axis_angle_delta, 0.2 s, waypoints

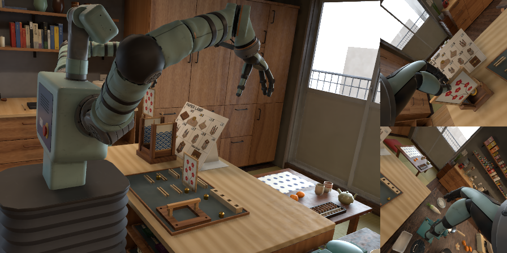R 380 -407 525, 0 0 -100, 100 0 0, 81, tips 13 -10 103, 18 89 104, 3 89 105. L 491 450 387, -5 -4 -100, -100 3 5, 0, tips 13 -34 104, 17 -47 104, 3 -46 103. Base. Camera -251 -1069 664, 53 80 -27, 84 -53 8

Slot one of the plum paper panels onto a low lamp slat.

right position: 0.0 0.0 0.0; rotation: 0.82 0.57 -0.03 0.1
left position: 0.0 0.0 -0.9; rotation: -0.17 -0.42 -0.89 0.6; gripper: 0.0; thumb: 0.0 -1.1 -0.4; index: 0.0 0.5 -0.2; middle: 0.0 0.4 -0.1
base: 0.0 0.0 0.0
